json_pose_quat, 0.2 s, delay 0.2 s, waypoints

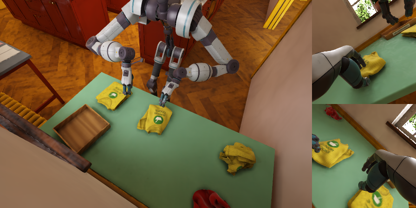R 589 10 148, 0 1 -100, 94 35 1, 41, tips 21 27 153, 30 89 154, 6 89 154. L 511 253 59, 43 0 -90, -90 0 -43, 44, tips 22 -26 153, 30 -90 155, 6 -90 154. Base. Camera 1124 501 974, -51 -26 -82, -48 87 2
{"right": {"position": [0.589, 0.010, 0.148], "rotation": [0.001, -0.571, -0.821, -0.004], "gripper": 0.041, "thumb": [0.021, 0.027, 0.153], "index": [0.030, 0.089, 0.154], "middle": [0.006, 0.089, 0.154]}, "left": {"position": [0.511, 0.253, 0.059], "rotation": [0.158, -0.690, 0.689, -0.157], "gripper": 0.044, "thumb": [0.022, -0.026, 0.153], "index": [0.030, -0.090, 0.155], "middle": [0.006, -0.090, 0.154]}, "base": [0.000, 0.000, 0.000]}

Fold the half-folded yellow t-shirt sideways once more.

{"right": {"gripper": 0.042, "middle": [0.006, 0.089, 0.155]}, "left": {"position": [0.511, 0.256, 0.065], "rotation": [0.151, -0.691, 0.691, -0.149], "thumb": [0.022, -0.025, 0.153], "middle": [0.006, -0.091, 0.154]}, "base": [0.000, -0.001, 0.000]}
